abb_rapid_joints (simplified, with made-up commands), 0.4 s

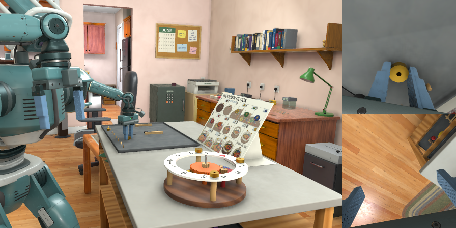R joints 140 51 -110 119 -60 91 -117, 363 -199 283, 12 0 -99, 0 100 0, 110. L joints 84 136 -103 109 -91 72 -45, 84 607 21, 0 0 -100, -30 -96 0, 26. Torso joints 326. Base. Camera 845 -752 424, -35 92 -17, 93 36 3
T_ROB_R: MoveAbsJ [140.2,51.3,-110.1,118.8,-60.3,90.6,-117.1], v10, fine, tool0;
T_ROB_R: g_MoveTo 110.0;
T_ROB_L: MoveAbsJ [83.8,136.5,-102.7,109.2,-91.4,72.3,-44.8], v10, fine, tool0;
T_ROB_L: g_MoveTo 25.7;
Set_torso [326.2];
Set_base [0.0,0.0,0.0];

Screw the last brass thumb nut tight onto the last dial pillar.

T_ROB_R: MoveAbsJ [140.2,51.4,-110.1,118.8,-60.3,90.6,-117.1], v10, fine, tool0;
T_ROB_L: MoveAbsJ [82.8,136.1,-100.9,112.8,-91.5,73.2,-38.5], v40, fine, tool0;
T_ROB_L: g_MoveTo 0.0;
Set_base [0.1,-0.1,0.0];
